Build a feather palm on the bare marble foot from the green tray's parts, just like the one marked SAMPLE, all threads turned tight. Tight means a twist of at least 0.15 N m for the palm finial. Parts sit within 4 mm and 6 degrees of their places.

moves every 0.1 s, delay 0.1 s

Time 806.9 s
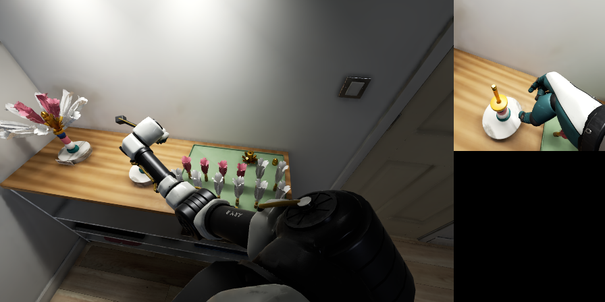C546 R430641396457590505514501599033t515514624i515580625m506544574r490539563l479539557e494614304 E454546

R555511513499493502500r500500502l500500502
R555511513500493502500r500501501
R555511513500493502500
R556510512500494502500r500501501
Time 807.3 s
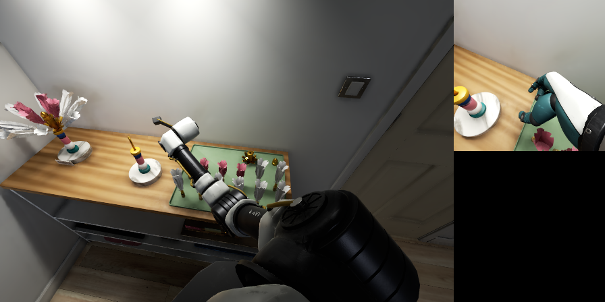C546 R453646402454589499503502600033t515514624i515580625m506544574r491540565l479538559e516620309 E454546

R556510512500494502500
R555510511499494503500
R556509510499493503500
R557509510500493502500
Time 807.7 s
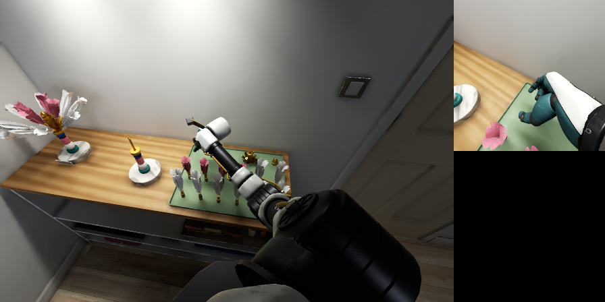C546 R479651407451587494493503600033t515514624i515580625m506544574r491540566l479539559e541619314 E454546

R556509509500494502500
R556509508500495502500
R557508507500495502500
R556507506500495501500
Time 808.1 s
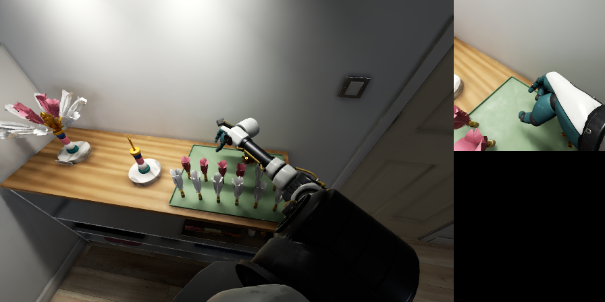C546 R499655410449586490486503599033t515514624i515580625m506544574r491540566l479539559e562609317 E454546

R557507505500495501500
R557507504500496501500
R556506503501497501500
R551504500501497501500
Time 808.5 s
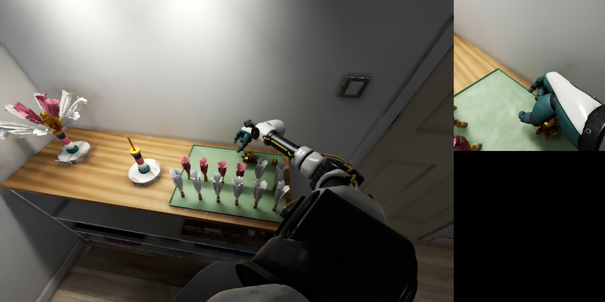C546 R523659413449585488479502598033t515514624i515580625m506544574r491540566l479539559e576597319 E454546

R543503499
R531501498501499500500
R518500498501499500500
R508499498
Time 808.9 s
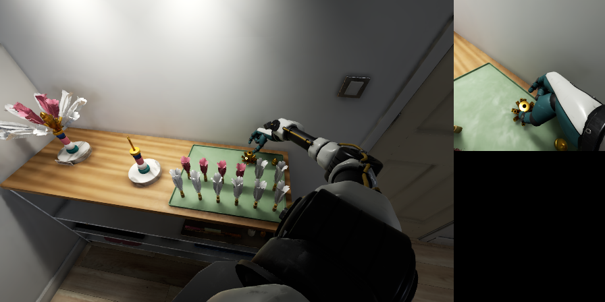C546 R537660413449585488477500597033t515514624i515580625m506544574r491540566l479539559e580590321 E454546

hold
hold
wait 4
R498498498
hold
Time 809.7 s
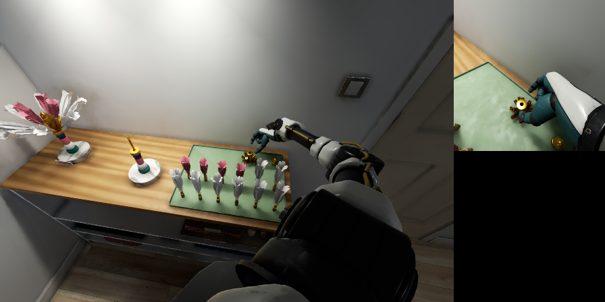C546 R538660413449585488477500597033t515514624i515580625m506544574r491540566l479539559e581590321 E454546

hold
hold
R498502499t500501500i500499500
R496507500500499500500t500506500i501494500m500500499r500500499l500501499
R494513500500498500500t500504500i500495500m500500501r499500500l500501500
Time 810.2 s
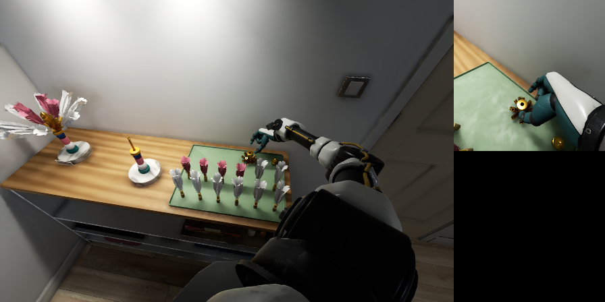C546 R537662413449585487476500597031t515515624i515578626m506544574r491540566l479539559e579592321 E454546

R492518499500498500500t500504500i501496500m500499500
R492519498500498500500t500499500i500499500m500500501r500500501
R493516498t500501500
R495511498500499499500
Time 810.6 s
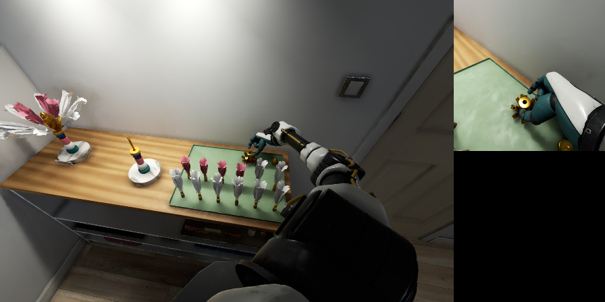C546 R535669413449585486474500597026t515518624i515575626m506543574r490540566l478539559e571598322 E454546

R497506497t500501500
R499501498
hold
hold
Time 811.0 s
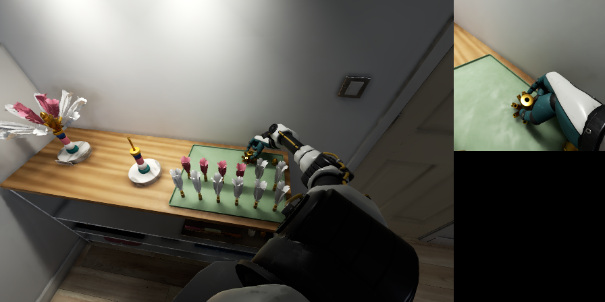C546 R534672413449585485473501596025t515519624i515575626m506544574r490540566l478539559e568600322 E454546

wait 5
Rt500505500i500495500
hold
Rt500505500i500495500
Rt500504500i500495500
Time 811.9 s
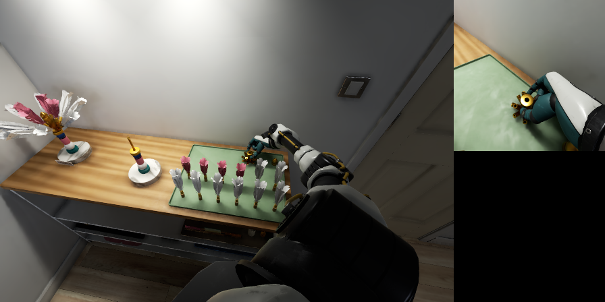C546 R534672413449585485473501596019t515523624i515570626m506544574r490540566l478539559e568600322 E454546

Rt500504500i500495500
Rt500505500i500494500
Rt500501500i500499500
Rt500507498i500493498m500500499r500500499
Rt501514496i502487496m500500497r500500497l501500498
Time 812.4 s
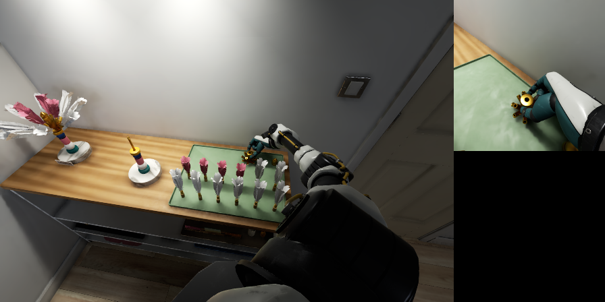C546 R534672413449585485473501596015t515525624i515566625m506544573r490540565l479539559e568600322 E454546

Rt501518495i502482494
R499495498m500500497r500500497l501500497
R498492498t501518496m500500497r500500497
R493486499500501500500i503483495m500500497r500500497l500500498
R484481500500502500500t502518495m500500497r500500497l500500498
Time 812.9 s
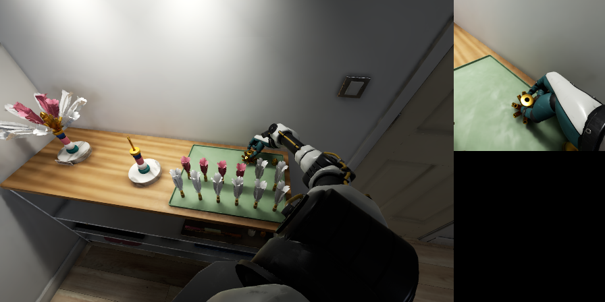C546 R533670413449585486474501597014t515526625i515566625m507544570r490540562l479540556e570599322 E454546

R473476501499503500500
R462474502499504500500m500500497r500500497l500501498
R453474502499504500500
R449474501499505501500m500500497r500501498l500501498
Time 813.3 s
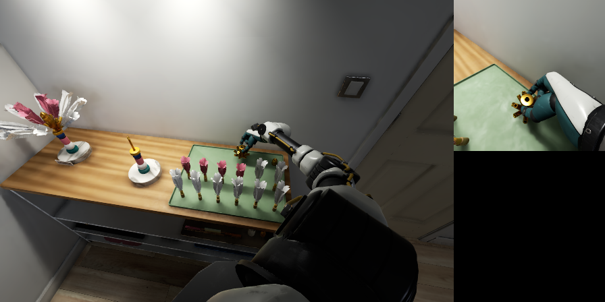C546 R519661414449585487478502598014t515526624i515566625m507544566r491540559l479540553e570601320 E454546

R447474500499506501500
R447473498499506500500m500501497r499501499l500501498
R447473497500507500500
R448473496500507500500
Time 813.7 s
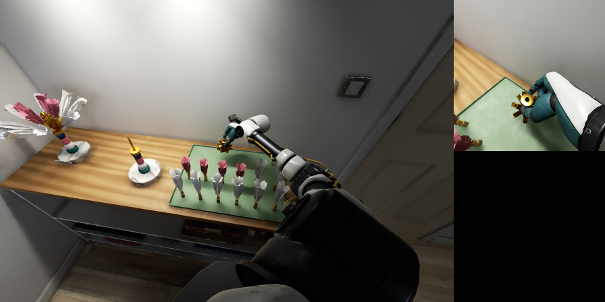C546 R497651414447584490487503599014t515526624i515566625m507545563r490541557l478541552e559608320 E454546

R449473494500507500500r500501499
R449473494501507500500
R448472493501507500500
R449472492501507500500r500502499
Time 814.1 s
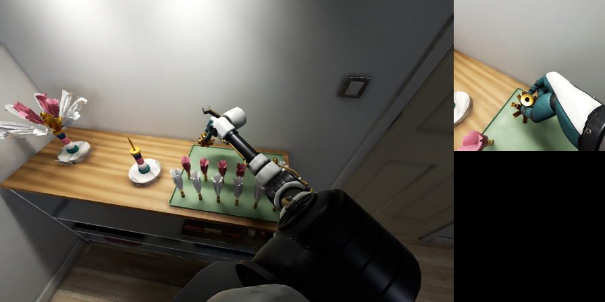C546 R476640412447584496498503600014t515526624i515566625m507545563r490542556l478542551e540615319 E454546

R450472491501508500500
R450472491500508500500
R450472490500508500500
R450472490501507500500
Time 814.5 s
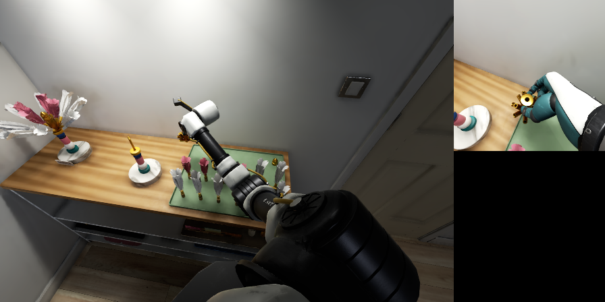C546 R455629410446584503509503600014t515526624i515566625m507545563r490543556l478542551e517615317 E454546

R451473489501507499500
R450471488501508499500
R450472486501508499500
R449473486501508500500
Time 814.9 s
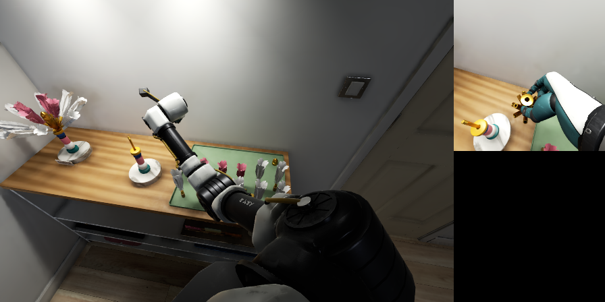C546 R434619405448585509520501598014t515526624i515566625m507545563r490543556l478542551e495608313 E454546

R452476486501507500500
R455479485501507500500
R464484487501506500500
R475488490
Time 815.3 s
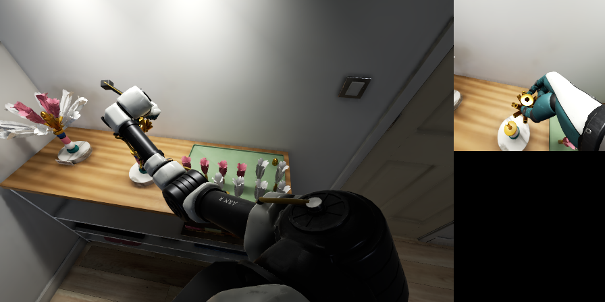C546 R416611401449585515530500596014t515526624i515566625m507545563r490543556l478542551e480598309 E454546

R486492494500502500500
hold
hold
hold
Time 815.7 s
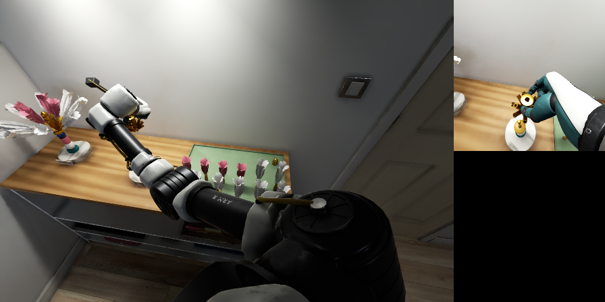C546 R413609400450585516531500595014t515526624i515566625m507545563r490543556l478542551e477595308 E454546

hold
hold
hold
hold
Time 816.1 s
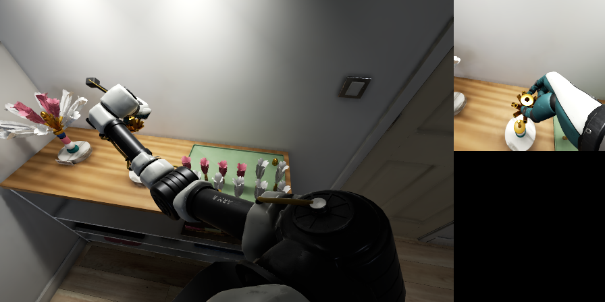C546 R413610400450585516531500595014t515526624i515566625m507545563r490543556l478542551e477595308 E454546

hold
hold
R501498498
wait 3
R499498496
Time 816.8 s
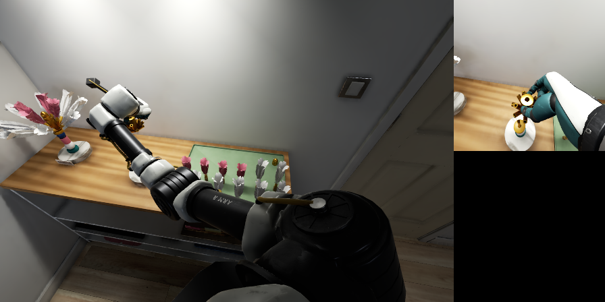C546 R413610400450585516531500595014t515526624i515566625m507545563r490543556l478542551e477595308 E454546

R497498493
R495498489
R493498486501499500500
R491499484
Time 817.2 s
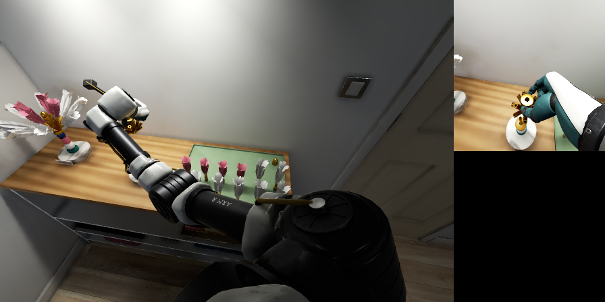C546 R411610396450585516531500595014t515526624i515566625m507545563r490543556l478542551e476596306 E454546

R491500484
R494501488
R496501492
R498502496
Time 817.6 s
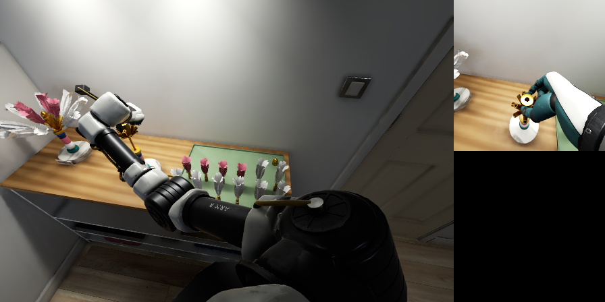C546 R408611392450585516531500595014t515526624i515566625m507545563r490543556l478542551e475598302 E454546

R500504497
R501507498
R500510498
R500517498
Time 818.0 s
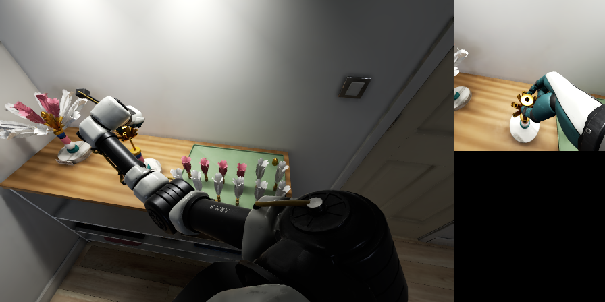C546 R408615391450585516530500595014t515526624i515566625m507545563r490543556l478542551e475599302 E454546

R500522498
R501526499
R501527498
R501523498
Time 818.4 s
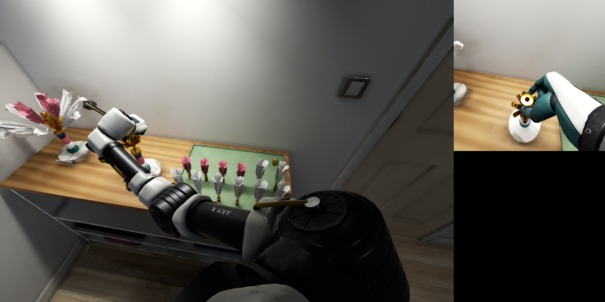C546 R408626392450585516530500595014t516526624i515566625m507545563r490543556l478542551e477602301 E454546

R500516498
R500508498
R501503498
hold
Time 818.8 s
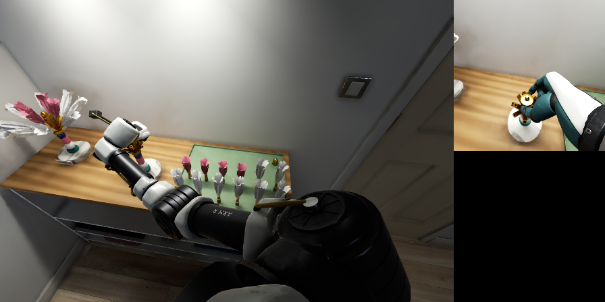C546 R408631392450585516530500595014t516527624i515566626m507545563r490543556l478542551e478603300 E454546

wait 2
Rt501508498i501491498
R501498498t500501500i500500501
R503494497t500498500i500502500
R505490496t500496500i500504500
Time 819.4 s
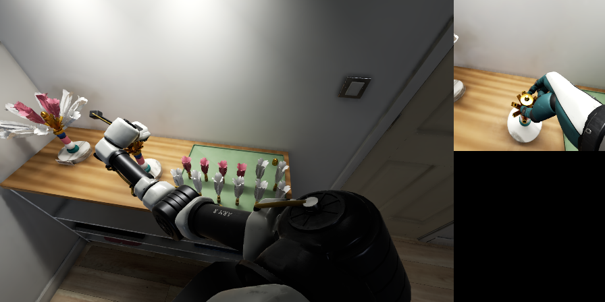C546 R408630391450585516530500595016t516525625i515568626m507545563r490543556l478542551e478604300 E454546

R510485494t499494500i500506499m500499503r500499502l500499501
R516481491499500501500m500499507r500497503l500499504
R525483485496500502500t499497500m500498507r500499505l500499503
R533487480493501503500i500501500m500499507r500499503l501499505
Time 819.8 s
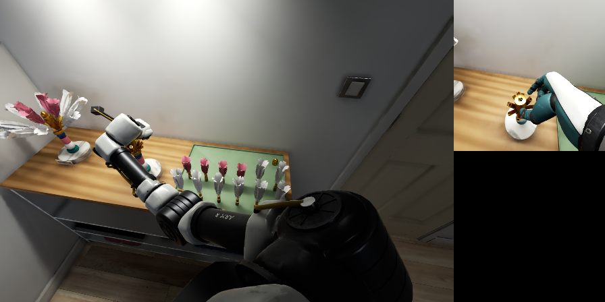C546 R417624387448584513531504595024t515520624i515574625m507543569r490541560l478540554e481608298 E454546

R541495474490501504500m500500505r500501505l500500503
R546499469488501505500r500499505l500500503
R547503467488501505500r500499505l500500502
R547505466488501504500
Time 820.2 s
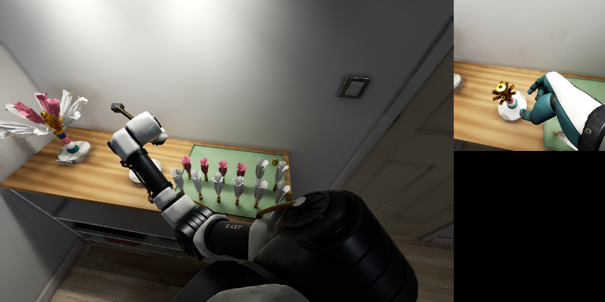C546 R433624376443582503532519593024t515520624i515574625m507543573r490540565l478540558e492619292 E454546

R546506465488501504500t500501500m500500501
R546507465488501504500l501500501
R546508464489501503500
R545510463490502502500l500499501
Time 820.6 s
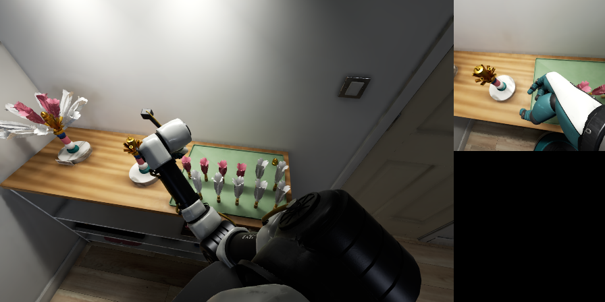C546 R454628359438577490532537587023t515520624i515574625m507543574r490540566l479540559e508628288 E454546

R544512462490503502500l500499501
R542514463490503501500
R540518464491504500500
R539523464492506499500
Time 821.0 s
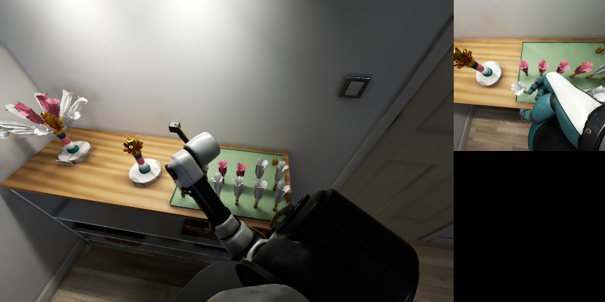C546 R469633346436575484535547581023t515520624i515574625m507543574r490540566l479539560e528634280 E454546

R538528467493507498500
R537531471495508497500
R538534475497510496500
R539535480499511495500
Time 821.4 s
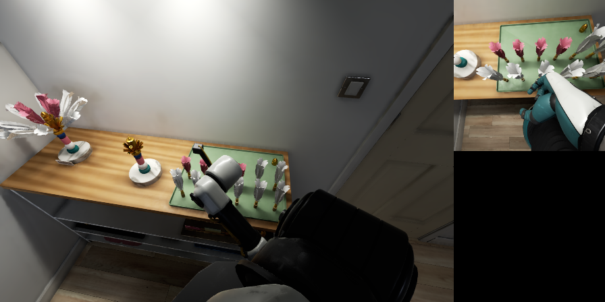C546 R485647334437576486546551572023t515520624i515574625m507543574r490540566l479539560e549634266 E454546

R542533485502513493500
R545529488504514492500
R548524489506515492500
R550519490507515492500
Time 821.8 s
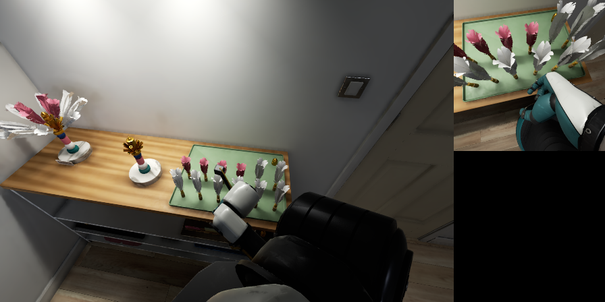C546 R508661329445583505567541563023t515520624i515574625m507543574r490540566l479539560e566627251 E454546

R551514491508515491500
R552510493509515491500
R551506495510515491500
R551505498511515491500
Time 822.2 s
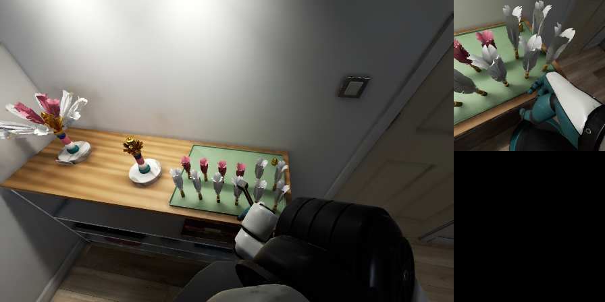C546 R527665327457587524581526552023t515520624i515574625m507543574r490540566l479539560e582616243 E454546

R549503502511514491500
R547502506511514491500
R542500512511513492500
R535500515510512493500
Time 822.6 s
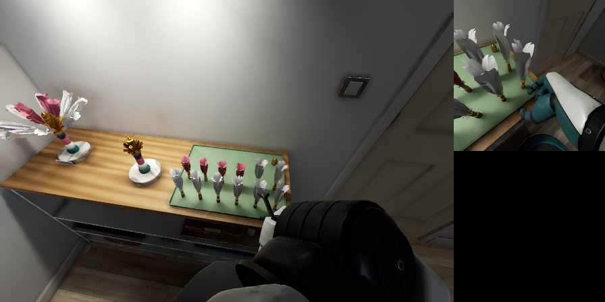C546 R548666331474586544592509538023t515520624i515574625m507543574r490540566l479539560e594605247 E454546

R525499515508509494500
R515498511505506496500
R507498506
R501499501501501499500
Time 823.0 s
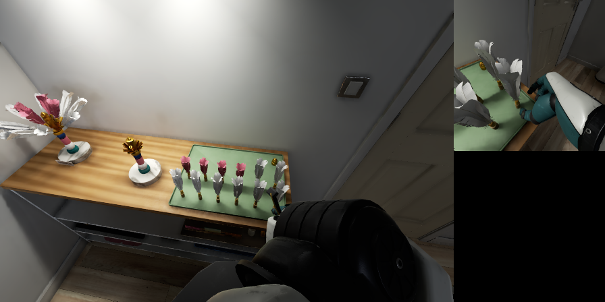C546 R557666336483583553595501530023t515520624i515574625m507543574r490540566l479539560e597603253 E454546

hold
hold
hold
hold
hold
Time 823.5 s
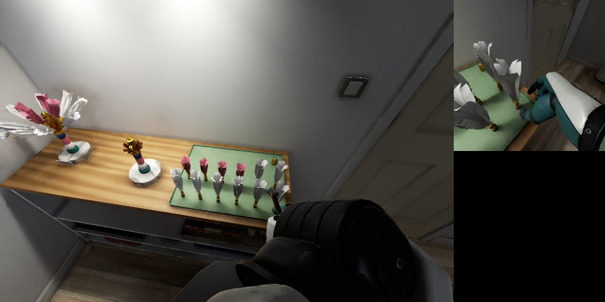C546 R557666336483583554595500530023t515520624i515574625m507543574r490540566l479539560e597603253 E454546

R498499501
R497500501
R497500501
hold
hold
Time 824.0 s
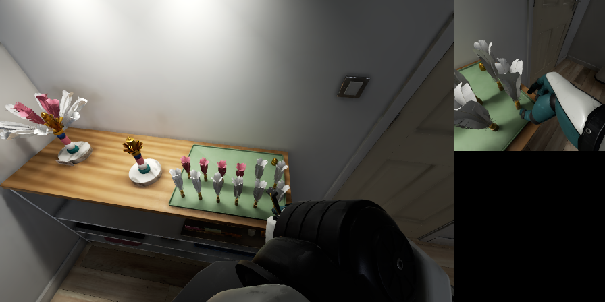C546 R556666336483583554595500530023t515520624i515574625m507543574r490540566l479539560e596604253 E454546

R498502503t500502500i500497500
R498506506t500505500i500495500
R497511510499500499500i500495500
R496515512t500505500i500495500
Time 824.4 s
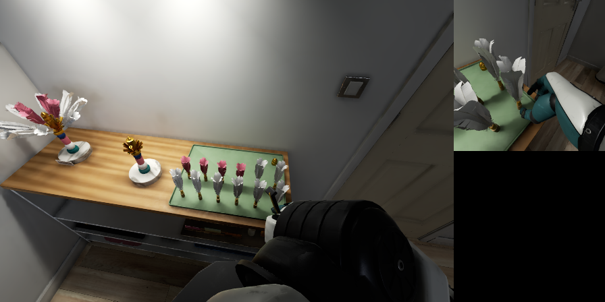C546 R556669338484583553595500530018t515524624i515570626m507543574r490540566l479539560e595606254 E454546

R495516513t500504500i500495500
R496514511t500504499i500495499m500500499
R497510508t500502500i500498500m499500500
R498506504t500505499i501494499m500500499r500500499l500500499
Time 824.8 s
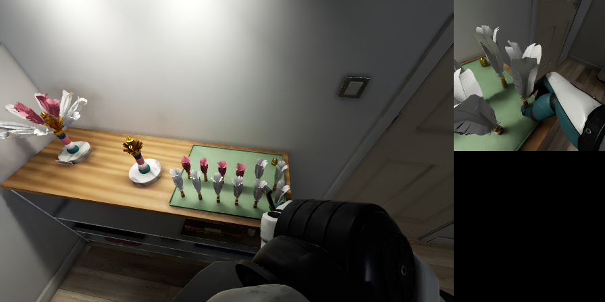C546 R555676343484583553596500530011t516529624i516565625m507543574r490540566l479539560e590611256 E454546

R498502502t499498500i499501500m500500501r499500500l501500500
Rt499499500i499501500
hold
hold
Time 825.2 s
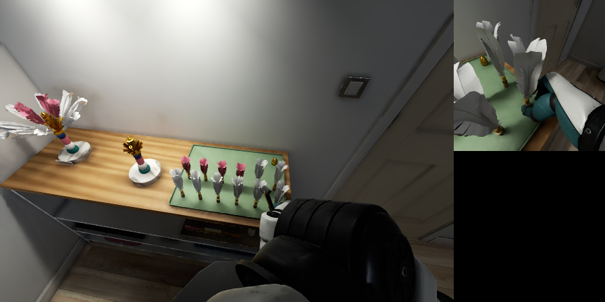C546 R555676343484583553596500530011t515528624i515565625m507543575r489540566l479539560e590612256 E454546

Rt500504500i500496500r501500500
hold
Rt500504500i500495500
Rt500504500i501495500
Ri501495500
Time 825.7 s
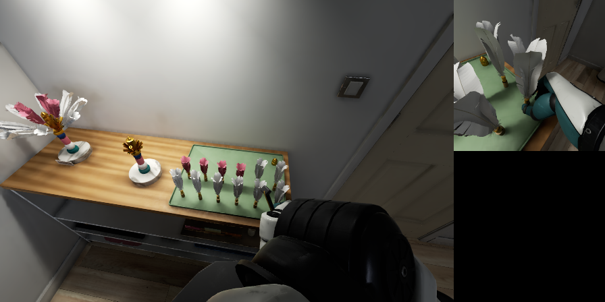C546 R555676343484583553595500530004t515532624i516560625m507543575r491540566l479539560e590612256 E454546

Rt500503500i501495500
Rt500504500i499500500
Rt500502499i500496498m500500499
Rt501506498i501492497m500500497r500500498l500500498
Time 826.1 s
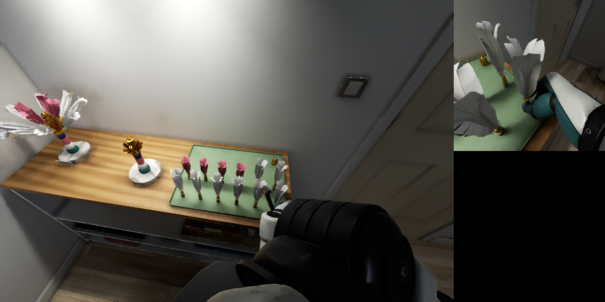C546 R555676343484583553595500530001t515535624i516559626m507543575r491540566l479539560e590612256 E454546

Rt501510497i502487496r500500497l500500497
Rt501510497i502489497m500500497
R498496500t501510497m500500497r500500497l501500497
R498493500i502490496m500500497r500500497
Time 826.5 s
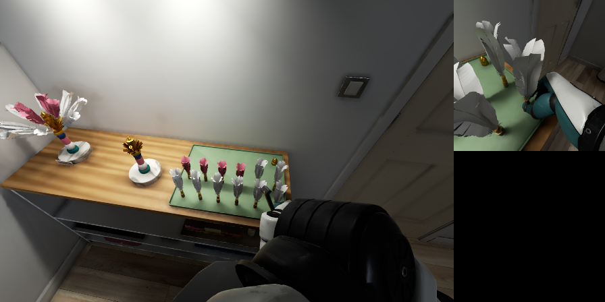C546 R555676343484583553596500530000t515535624i516557625m507544571r491540563l479539557e590612256 E454546

R499488500m500500497l501501498
R499483500m500500497r499500497l500500498
R498477501501499498500
R498472504501497496500m500500497r500500497l500500498
